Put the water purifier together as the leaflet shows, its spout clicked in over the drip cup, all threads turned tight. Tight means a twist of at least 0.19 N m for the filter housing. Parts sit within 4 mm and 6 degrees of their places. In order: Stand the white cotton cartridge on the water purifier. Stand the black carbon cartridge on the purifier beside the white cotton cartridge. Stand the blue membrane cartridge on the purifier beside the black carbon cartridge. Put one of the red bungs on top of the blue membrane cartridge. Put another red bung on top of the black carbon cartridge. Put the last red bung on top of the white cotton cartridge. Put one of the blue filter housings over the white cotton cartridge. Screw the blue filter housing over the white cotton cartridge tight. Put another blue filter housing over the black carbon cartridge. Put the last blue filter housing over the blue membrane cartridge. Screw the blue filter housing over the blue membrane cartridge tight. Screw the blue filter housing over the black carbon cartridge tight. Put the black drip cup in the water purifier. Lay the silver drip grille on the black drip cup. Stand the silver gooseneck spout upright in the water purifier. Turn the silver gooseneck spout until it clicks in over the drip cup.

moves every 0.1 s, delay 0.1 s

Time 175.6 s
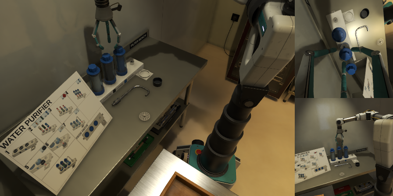C548 R449653477501600500519500402057t500465699i531517700m469518699e534568511

R494505488500433500500e493509492
R493507489501433500500e491509490
R494510490500433500500e492513492
R495513491500435500500e494515494
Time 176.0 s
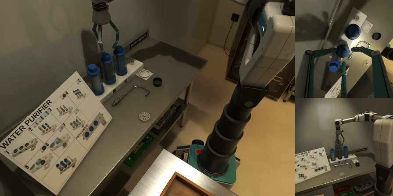C548 R446656474500600500585500447057t500465699i531517700m469518699e531571509

R498515494500443500500e497513497
R499517496500455501500
R501520497500473501500
R501520498
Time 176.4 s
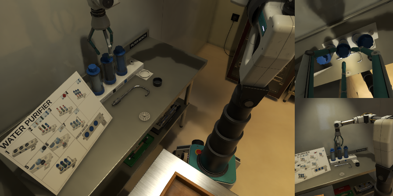C548 R445662472500600500600500510057t500465699i531517700m469518699e529575507

R501514499
R501506499500499500500
hold
hold
